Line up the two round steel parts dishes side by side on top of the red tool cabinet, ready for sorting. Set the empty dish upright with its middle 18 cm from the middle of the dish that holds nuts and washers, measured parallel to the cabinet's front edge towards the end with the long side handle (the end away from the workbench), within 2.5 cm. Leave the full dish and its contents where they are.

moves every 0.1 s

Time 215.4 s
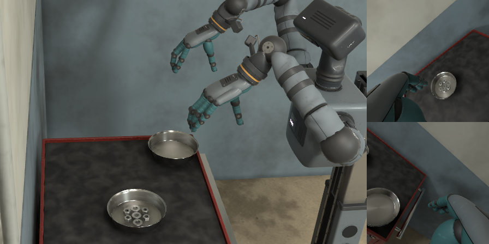C532 R527708655500600500402500482096t515488623i521606624m504606625r487607622l472604602e595666712 L537694558500600500598500518096t515512623i521394624m504394625r487393622l472396602e601679519

R501500500 L501500500
R501505499499497502500t500506501i500494501m500494500r500494500l500496502
R502513496498493506500t500511501i500489501m500488500r500488500l500491504
R502517495497489508500t500511501i500488501m500488500r500488500
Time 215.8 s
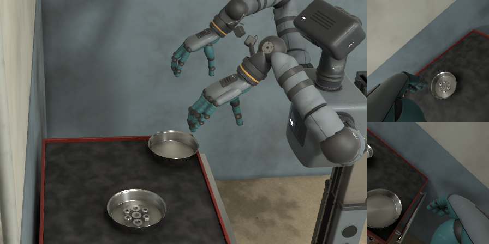C532 R527712654495600498403494475086t515496624i521597626m504598625r488598622l472598605e595669714 L537694558500600500598500518096t515512623i521394624m504394625r487393622l472396602e601679519

R502518495496487509500t500512500i500488500m500488500r500488500 L502499501
R502518495495487510500t500512500i500489500m500488500r500488500l501494503
R502517495496487510500t500512500i500489500m500488500r500488500l501490503
R502515495496487510500t500513500i500489500m500488500r500488500l501485502
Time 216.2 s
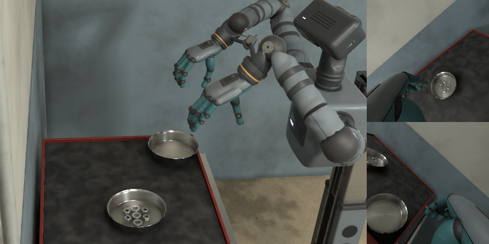C532 R527718652483598490411480459061t515509624i521584626m504585625r488585622l473591608e594682723 L537694559500600500598500518096t515512623i521394624m504394625r487393622l472396602e601679519

R502515495496487510500t500511500i500489500m500488500r500488500l500486501
R502515496496487510500t500509500i500495500m500495500r500495500l500490500
R501515497496487510500t500502500i500495500m500495500r500495500
R501515496496486509500t500502500r500498500l500497500e486579504
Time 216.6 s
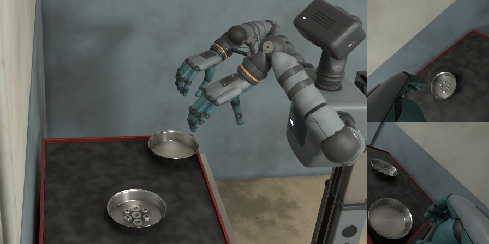C532 R526726649470593477427463443040t515519624i521574626m504574625r488574622l473576609e591705729 L537694559500600500598500518096t515512623i521394624m504394625r487393622l472396602e601679519

R502515495496486509500t500503499i500496499e489579494
R502515496496487510500t501514497i500492498m500496499
R501517496496487510500t500503500i500498500m500499500
R501517496496487510500t500498501i500502501
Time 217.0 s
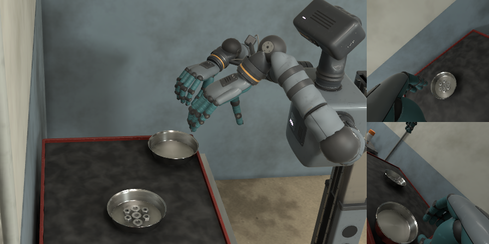C532 R526733646463586464446449433028t515527623i521569625m504571625r488573622l473575609e590736725 L537694559500600500598500518096t515512623i521394624m504394625r487393622l472396602e601679519

R500518496496487510500m500502500
R500519496497487509500m500501500
R499519495497488509500t500498500
R499514496498492507500
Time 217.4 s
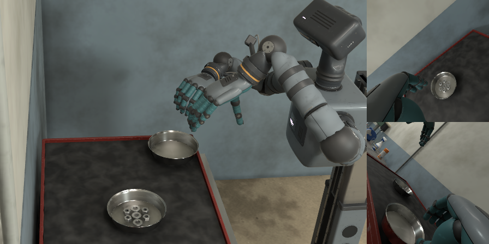C532 R525740644460578452467439428035t515522624i521572626m504572625r488573622l473575609e596750719 L537694559500600500598500518096t515512623i521394624m504394625r487393622l472396602e601679519

R500506498499497503500
hold
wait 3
R502500500
R503499500
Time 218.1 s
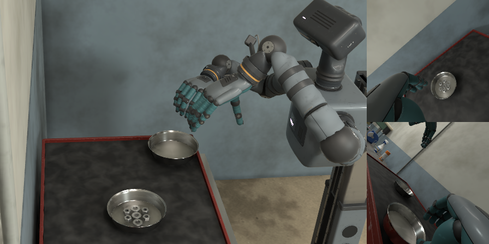C532 R525741644460578451468438428036t515521624i521572626m504572625r488573622l473575609e596752718 L537694559500600500598500518096t515512623i521394624m504394625r487393622l472396602e601679519

hold
hold
R501501500t500501500i500499500r500499500
R500507499r500495500l500496500
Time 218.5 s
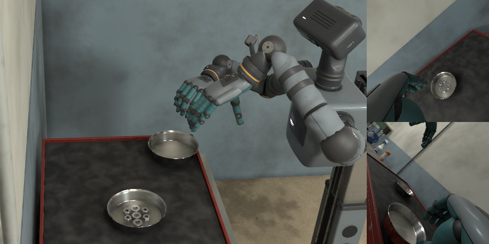C532 R526741644460578452468438428036t515521624i521572626m504572625r488573622l473575609e597752718 L537694559500600500598500518096t515512623i521394624m504394625r487393622l472396602e601679519

R499513497t501510498i500494498m500498499
R498520495t500502500i500497500m500498500r500498500l500499500
R497524493t500506499i500497499r500499500l500499500
R497524493t501517495i500491498m500495499l500499500
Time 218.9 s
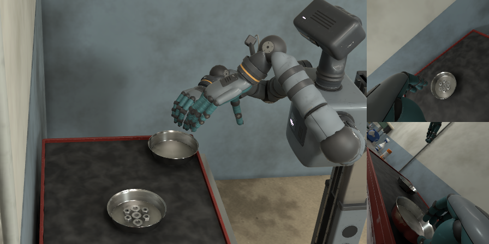C532 R524751641460578451468438428026t515527624i521567625m504570625r488569622l472572609e598755716 L537694559500600500598500518096t515512623i521394624m504394625r487393622l472396602e601679519

R498522494t500499500i500501500m500500501
R499517495t501508498i500495499m500497499
R500511496t499490503i500505502m500500501
R500505498i500503501
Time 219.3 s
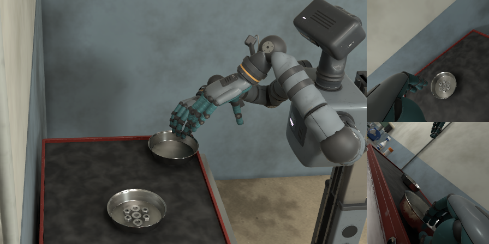C532 R523757639460578451468438428020t516531623i521565625m504568625r488568622l472571609e600758713 L537694559500600500598500518096t515512623i521394624m504394625r487393622l472396602e601679519

R501502500
hold
hold
R501499500t500503500i500498500m500497500r500497500l500497500
Rt500505500i500495500m500494500r500495500l500495500
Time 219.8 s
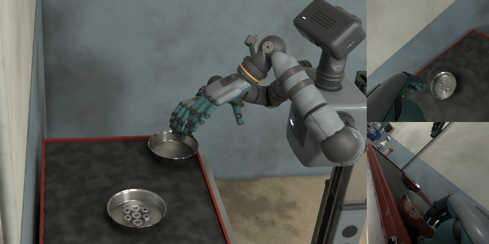C532 R523758639460577451468438428024t515527624i521567625m504567626r488567622l472569609e600759713 L537694559500600500598500518096t515512623i521394624m504394625r487393622l472396602e601679519

Rr500495500l500495500
Rt500504500i500495500m500494500r500495500l500495500
Rt500504500i500495500m500494500r500495500l500495500
Rt500504500i500495500m500494500r500499500l500495500
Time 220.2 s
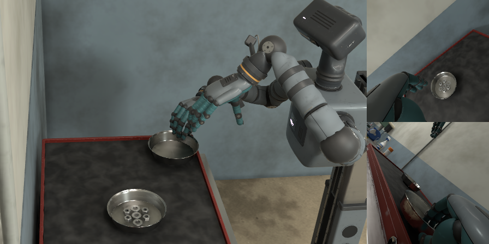C532 R523758639460578451468438428012t515533624i521560625m504559626r487562622l472562609e600759713 L537694558500600500598500518096t515512623i521394624m504394625r487393622l472396602e601679519

Rt500504500i500495500m500494500l500494500
Rt500504500i500495500m500494500l500494500
Rt500504500i500495500m500494500l500494500
Rt500504500i500494500m500499499l501495500
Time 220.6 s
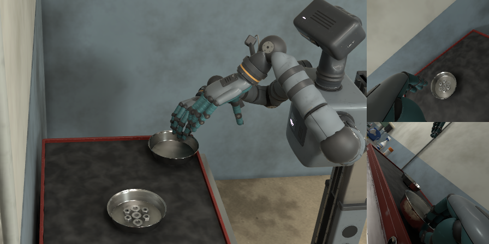C532 R523758639460578451468438428002t515537624i521555626m504553627r488562622l472555609e600759713 L537694558500600500598500518096t515512623i521394624m504394625r487393622l472396602e601679519

R501499500t500504500
R500495500t500506498i500496498m500496498r500498499l500495500
R499489498t502520492i499489495m500491497r500497499l500495500
R494484493t504533483i498483491m501488495r500495498
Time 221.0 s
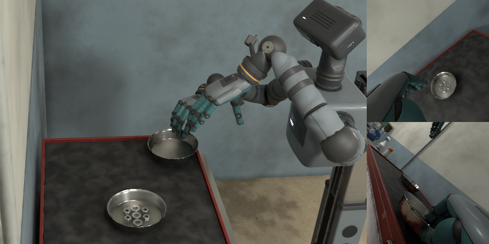C532 R522755638460578452468439428000t515539624i521552625m503552626r487561621l472550610e598758713 L537694559500600500598500518096t515512623i521394624m504394625r487393622l472396602e601679519

R489483488t505536480i498482491
R481485481i497481491m501488494
R475486475
R471490471i497480490
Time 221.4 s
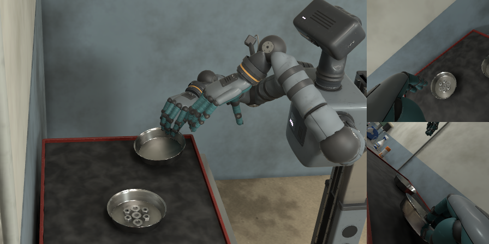C532 R514750630460578452468439427000t515541624i521553626m502552626r487560621l472548609e584757710 L537694559500600500598500518096t515512623i521394624m504394625r487393622l472396602e601679519

R469494468i499478489m503488493
R470498468
R471500469
R475502474
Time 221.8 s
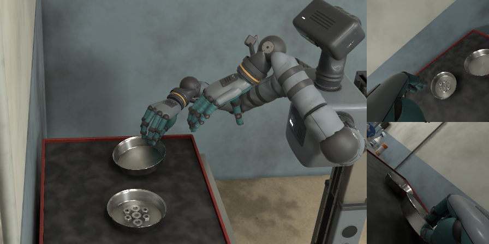C532 R499749615460578452468439427000t515541623i520553626m506552626r487559621l472548609e569758696 L537694558500600500598500518096t515512623i521394624m504394625r487393622l472396602e601679519

R480503479
R486505485
R491506490
R497503496
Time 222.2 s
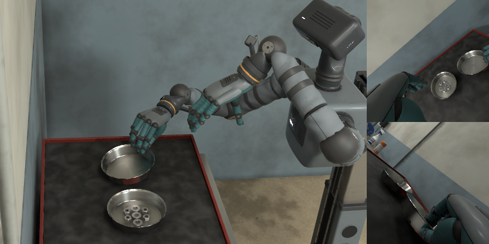C532 R493752609460578452468439427000t515541623i520553625m507552626r487559621l472548609e563758689 L537694558500600500598500518096t515512623i521394624m504394625r487393622l472396602e601679519

hold
hold
R501499501
R501499501499500501500
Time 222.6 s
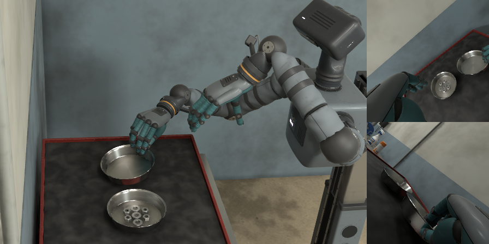C532 R493752609460578452468439427000t515541623i520553625m507552626r487559621l472548609e563758688 L537694558500600500598500518096t515512623i521394624m504394625r487393622l472396602e601679519

R503502500498500502500
R504506499497500503500
R504509499497500503500
R504509499497500503500
